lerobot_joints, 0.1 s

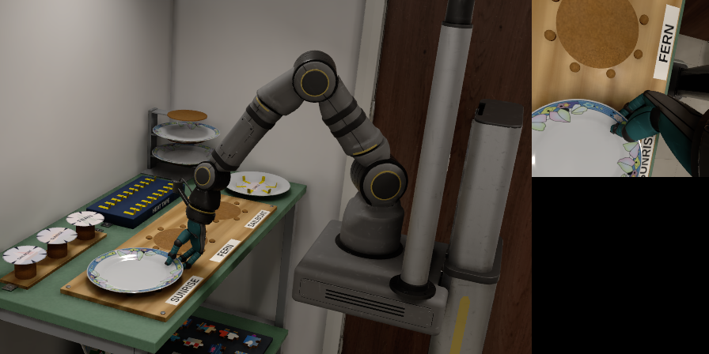R joints -28 30 -12 117 38 24 112, 463 163 18, 49 62 -61, -38 -47 -80, 0, tips 12 35 104, 18 45 105, 3 44 106. Torso joints 540. Base. Camera -153 1400 731, 30 -89 -34, -94 -34 8
{"j1.pos": -27.9, "j2.pos": 30.3, "j3.pos": -12.1, "j4.pos": 117.4, "j5.pos": 38.4, "j6.pos": 24.3, "j7.pos": 112.5, "grip.pos": 0, "thumb_x.pos": 11.6, "thumb_y.pos": 34.9, "thumb_z.pos": 103.6, "index_x.pos": 17.6, "index_y.pos": 44.6, "index_z.pos": 105.1, "middle_x.pos": 2.6, "middle_y.pos": 44.4, "middle_z.pos": 106.1, "t1.pos": 540.0, "forward.pos": 0.0, "left.pos": 0.0, "turn_left.pos": 0.0}

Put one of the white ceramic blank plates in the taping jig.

{"j1.pos": -28.4, "j2.pos": 30.4, "j3.pos": -12.7, "j4.pos": 117.1, "j5.pos": 37.8, "j6.pos": 24.9, "j7.pos": 113.2, "grip.pos": 0, "thumb_x.pos": 14.7, "thumb_y.pos": 58.9, "thumb_z.pos": 91.6, "index_x.pos": 16.3, "index_y.pos": 28.4, "index_z.pos": 96.8, "middle_x.pos": 4.6, "middle_y.pos": 30.9, "middle_z.pos": 98.1, "t1.pos": 539.9, "forward.pos": 0.0, "left.pos": 0.0, "turn_left.pos": 0.0}
